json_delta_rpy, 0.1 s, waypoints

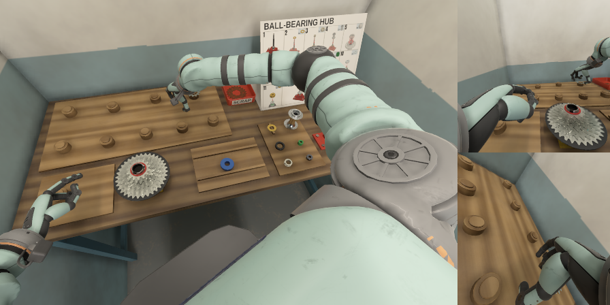R 597 -216 74, 0 0 -100, 99 16 0, 35, tips 13 7 93, 12 72 93, 5 37 62. L 389 110 137, 17 -69 -71, -98 -5 -18, 0, tips 27 -66 80, 24 -92 102, 4 -34 54. Base. Camera 93 -43 579, 41 -34 -84, -58 -81 5

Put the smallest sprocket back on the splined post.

{"right": {"position": {"x": 31.5, "y": -39.5, "z": -15.2}, "rotation": {"roll": 3.0, "pitch": -0.2, "yaw": 0.3}, "thumb": {"thumb_x": -0.2, "thumb_y": -0.1, "thumb_z": 0.0}, "index": {"index_x": 0.0, "index_y": -0.8, "index_z": 0.0}, "middle": {"middle_x": 0.0, "middle_y": 0.0, "middle_z": 0.1}}, "left": {"position": {"x": 0.1, "y": 0.2, "z": -0.1}, "rotation": {"roll": 0.3, "pitch": 0.0, "yaw": 0.5}, "thumb": {"thumb_x": 0.3, "thumb_y": 0.4, "thumb_z": -0.9}, "index": {"index_x": 0.4, "index_y": -0.4, "index_z": 0.1}, "middle": {"middle_x": 0.0, "middle_y": 0.0, "middle_z": -0.1}}, "base": {"forward": 0.2, "left": -0.6, "turn_left": 0.0}}
